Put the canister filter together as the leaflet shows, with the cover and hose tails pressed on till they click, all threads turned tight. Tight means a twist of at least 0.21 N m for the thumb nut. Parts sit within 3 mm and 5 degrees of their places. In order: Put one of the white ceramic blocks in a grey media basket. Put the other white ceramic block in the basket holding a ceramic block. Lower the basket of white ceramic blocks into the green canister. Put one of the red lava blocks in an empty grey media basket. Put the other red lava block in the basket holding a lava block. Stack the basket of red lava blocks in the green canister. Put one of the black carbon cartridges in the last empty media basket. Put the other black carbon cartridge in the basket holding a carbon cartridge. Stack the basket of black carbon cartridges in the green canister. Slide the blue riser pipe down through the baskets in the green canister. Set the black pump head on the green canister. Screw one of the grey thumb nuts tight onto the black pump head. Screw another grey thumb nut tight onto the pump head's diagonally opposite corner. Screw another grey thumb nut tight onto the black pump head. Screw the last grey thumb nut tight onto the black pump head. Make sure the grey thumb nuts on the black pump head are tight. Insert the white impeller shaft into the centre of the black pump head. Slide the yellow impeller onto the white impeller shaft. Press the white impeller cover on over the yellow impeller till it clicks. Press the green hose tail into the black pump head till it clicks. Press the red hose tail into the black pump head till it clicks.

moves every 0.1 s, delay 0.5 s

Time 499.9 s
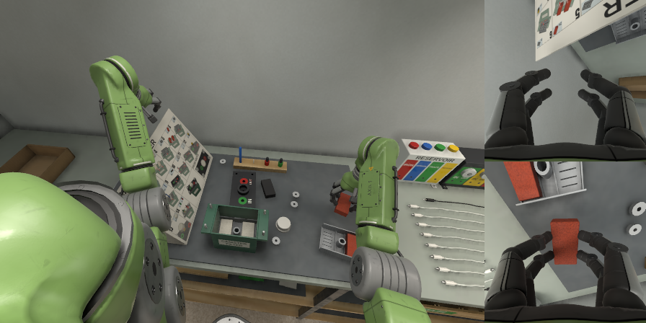C547 R589661351501600500413501548036t518474646i518526646m482526646r482474646e567613279 L416603406481577561427531439046t518531647i518469647m482469647r482531647e447600307

R492503487
hold
hold
hold
R499506498498499496500
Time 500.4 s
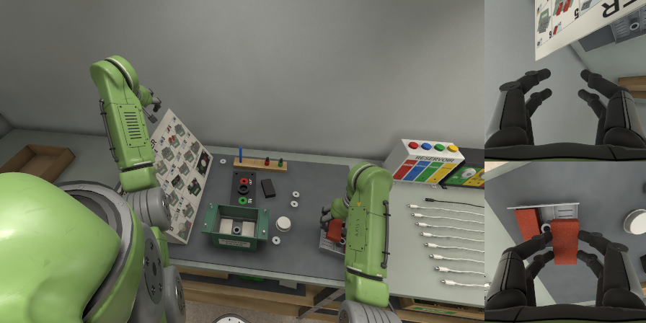C546 R575664329501600501407500536036t518474646i518526646m482526646r482474646e558625259 L416603406481576561427531439046t518531647i518469647m482469647r482531647e447600308

R498513498497498492500e493499500 Le500501501
R498516499498499493500
R499516499
R501516499500500499500
R501513499
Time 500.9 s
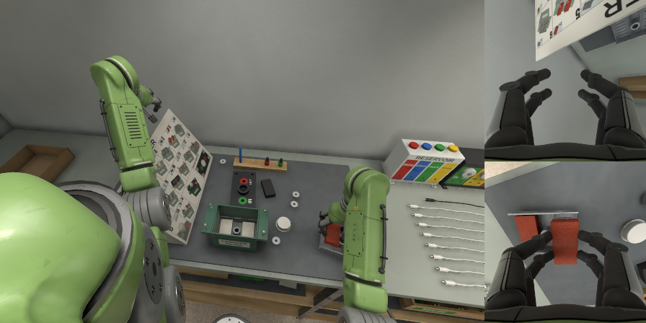C546 R574665327502600499406502534036t518474646i518526646m482526646r482474646e557626256 L416603406481577561427531439046t518531647i518469647m482469647r482531647e447600308

R501510498
R501507498
R501504498
hold
hold
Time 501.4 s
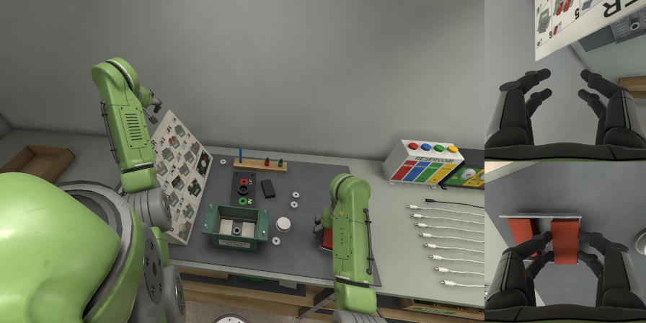C546 R573674327510599496406511532036t518474646i518526646m482526646r482474646e555628255 L416604406481577561427531439046t518531647i518469647m482469647r482531647e447601308

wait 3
R501500499
hold
hold
Rt500513496i500482494m500481494r500519494
Rt500505499i500494499m500493499r500507499
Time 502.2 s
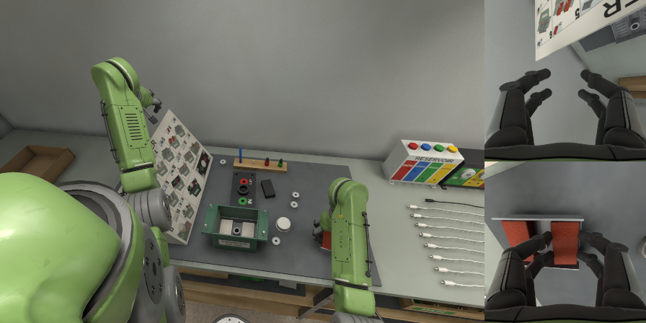C546 R574677327510599496406510532036t518474646i518526646m482526646r482474647e554630255 L416604406481577561427531439046t518531647i518469647m482469647r482531647e447601308

Rt500499500i500501500m500501500r500499500
Rt500499500i500501500m500501500r500499500
Rt500498500i500501500m500502500r500498500
Ri500501500
R500498499t500499500i500501500
R500491499
R500482499m500501500r500499500
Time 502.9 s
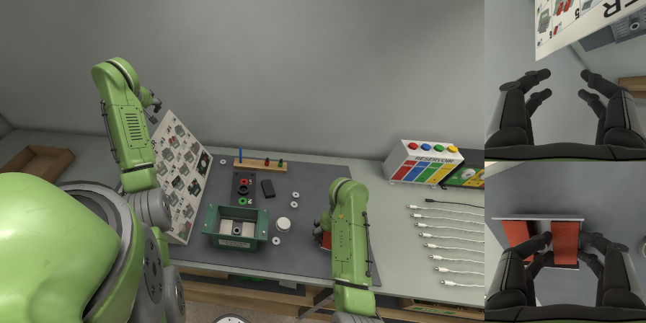C546 R574677327510599496406510532038t518473647i518527646m482527647r482473647e555630255 L416604406481577561427531439046t518531647i518469647m482469647r482531647e447601308

R500473498
R501467498500502500500t500503500i500498500m500497500r500504500
R506470498501511498500t500505500i500495500m500495500r500506500
R510477497503521496500t500505500m500495500
R514488496504529495500t500504500i500495500m500496500r500504500
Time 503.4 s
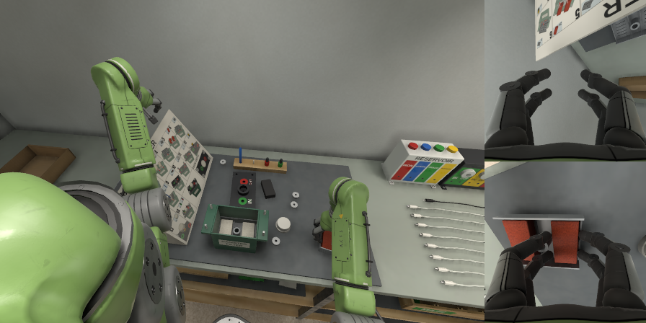C546 R574676327510599496406511532042t518471647i518529646m482529647r482471647e554630255 L416604406481577561427531439046t518531647i518469647m482469647r482531647e447601308

R517495496506535494500t500503499i500496499m500495499r500505498
R518497495507538494500t500509497i500488497m500487496r500513496
R518497495508538493500t501500500i500499500m500499500r500501500
R519497495509537493500t500498501i500502501m500503501r500497501
R519497495509536493500
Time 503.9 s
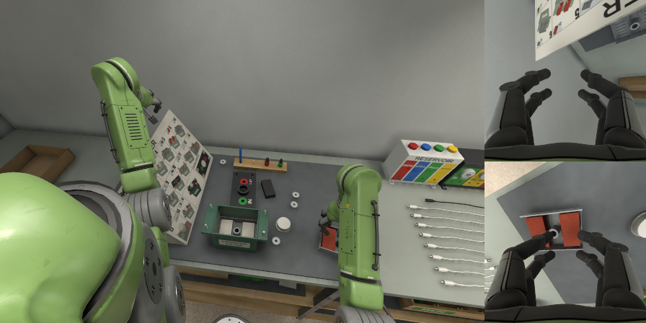C546 R576662327512599497413512547034t518475647i518526646m482525647r482475647e555624256 L416604406481577561427531439046t518531647i518469647m482469647r482531647e447601308

R518497495509532494500
R514498496508526495500
R508499497505515497500
R503499498502505499500
hold
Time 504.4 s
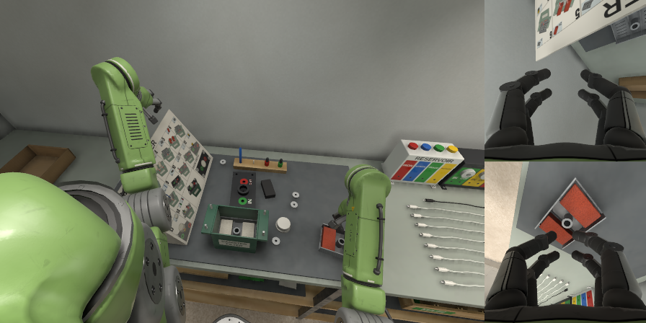C546 R586660325523597499465510593025t519479646i518520646m482520646r482481646e556628256 L416604406481577561427531439046t518531647i518469647m482469647r482531647e447601308

hold
R494510499
R489521499e495508494
R489524499
R492522498500499500500
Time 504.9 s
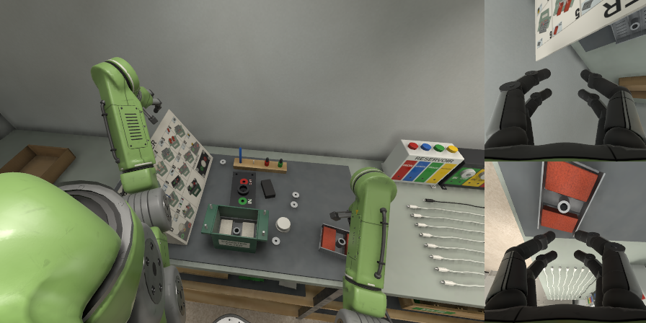C546 R592659323529596499503500600028t518478646i518522646m482522646r482478646e557631255 L416604406481577561427531439046t518531647i518469647m482469647r482531647e447601308

R495519498
R498517499
R499515499
R500513499
R500508498
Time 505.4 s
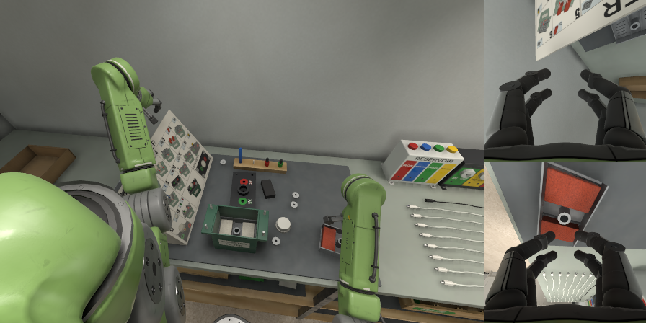C546 R588666323529596499503500600029t518478646i518522646m482522646r482478646e555634253 L416604406481576561427531439046t518531647i518469647m482469647r482531647e447601308

hold
hold
hold
R501499499
R501499500500501500500
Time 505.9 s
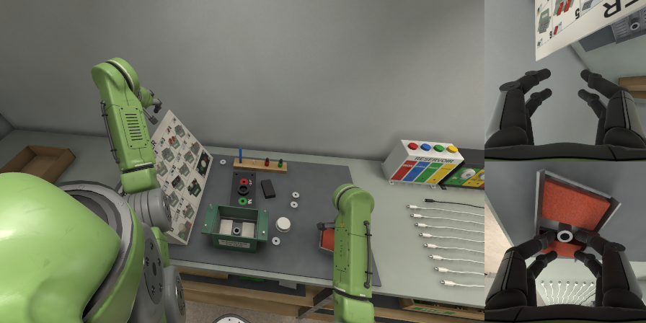C546 R587676323529596499502500600029t518478646i518522646m482522646r482478646e554637251 L416604406481577561427531439046t518531647i518469647m482469647r482531647e447601308

hold
hold
hold
Rt500505500i500496500m500495500r500504500
hold
Rt500505500i500496500r500504500
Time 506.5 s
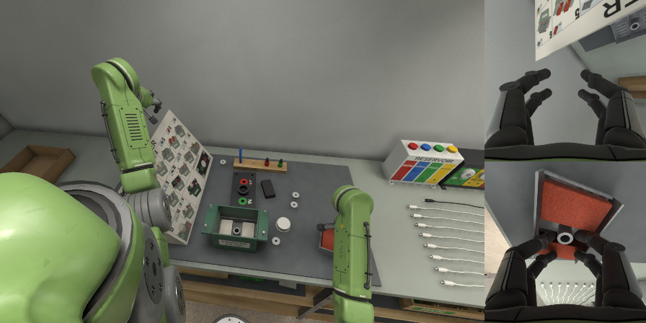C546 R587676323529596499503500600029t518478646i518522646m482523646r482478646e554637251 L416604406481577561427531439046t518531647i518469647m482469647r482531647e447601308

Rt501500500i500496500m500495500r500504500
Rt500499500i500496500m500495500r500504500
Ri500501500r500504500
Rm500495500r500504500
Rm500495500r500504500
Rm500495500r500504500
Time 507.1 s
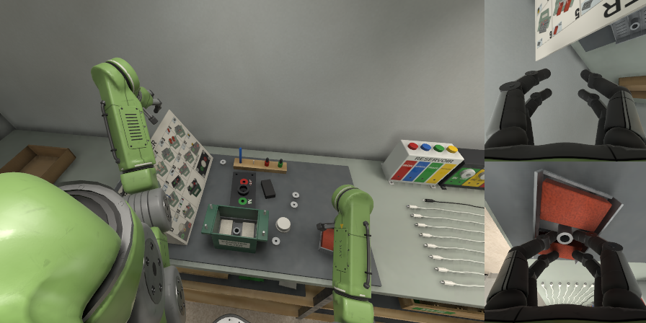C546 R587676324529596499503500600021t518482647i518519646m482518646r482481646e554637251 L416604406481577561427531439046t518531647i518469647m482469647r482531647e447601308

Rm500495500r500504500
Rm500495500r500504500
Rm500495500r500504500
Rr500504500
Rr500505500
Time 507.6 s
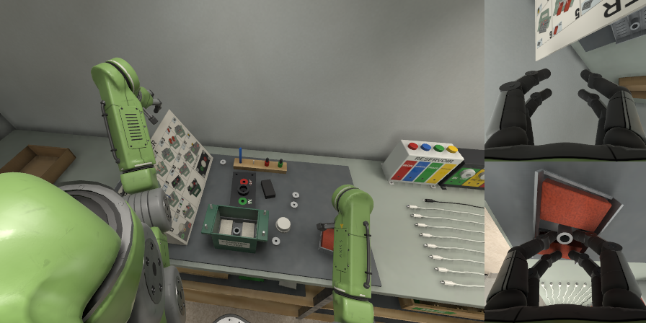C546 R587676324529596499503500600022t518481647i518519647m482512647r482487646e554637251 L416604406481577561427531439046t518531647i518469647m482469647r482531647e447601308

Rt500504499i500495499m500495498r500504498
Rt500502500i500498500m500498500r500503500
Rt500505500i500495500m500498499r500503499
Rt500502499i500497499m500495498r500504498
Rt500503499i500495498m500493497r500506497
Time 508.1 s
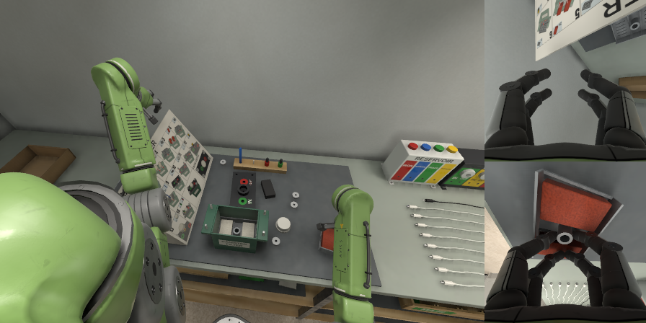C546 R587676324529596499503500600023t518481647i518520647m482506647r482492647e554637251 L416604406481577561427531439046t518531647i518469647m482469647r482531647e447601308

Rt500504498i500493498m500492497r500508497
hold
Ri500494499
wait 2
R501498499t500508498i500489496m500487495r500512495
R501496499t500512496i500483493m500481491r500518491
R500491499t500515494i500480491m500478488r500522489
R500484498i500479491m500478488
R500474498
R499465499500499500500
R497465502500495501500
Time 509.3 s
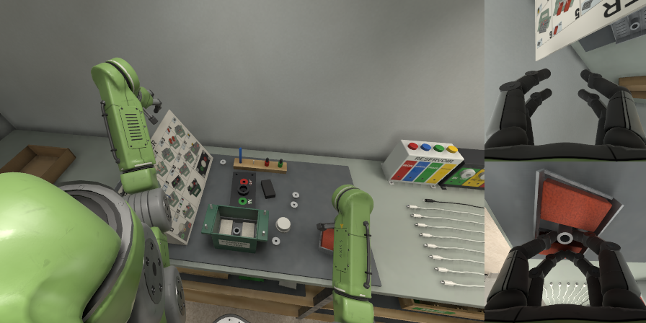C546 R587676324529596499503500600018t518483647i518517647m482505647r482493647e555637251 L416604406481577561427531439046t518531647i518469647m482469647r482531647e447601308

R494471505499489502500
R488478510498479504500
R480483513498470505500
R474483514498465505500
R470480513499463505500
